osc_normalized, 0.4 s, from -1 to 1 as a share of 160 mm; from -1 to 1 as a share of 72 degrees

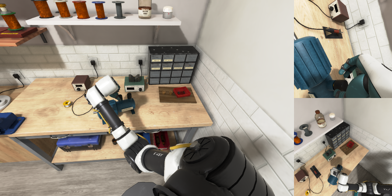R 560 -334 965, -6 -41 -91, 98 -17 1, 36, tips 15 21 124, 23 71 125, 6 72 125, -10 41 59, -22 40 53. Base. Head -46 42. Camera 65 -64 1465, 50 -53 -68, -72 -70 2

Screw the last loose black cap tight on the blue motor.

[-0.062, -0.210, -0.001, -0.001, 0.006, -0.001, 0.24, 0.000, 0.000, 0.000, 0.000, 0.000, 0.000, 0.000, 0.000, 0.000, 0.001, -0.006, 0.029, 0.004, 0.000, 0.027, 0.000, 0.000, 0.000, 0.000, 0.000]
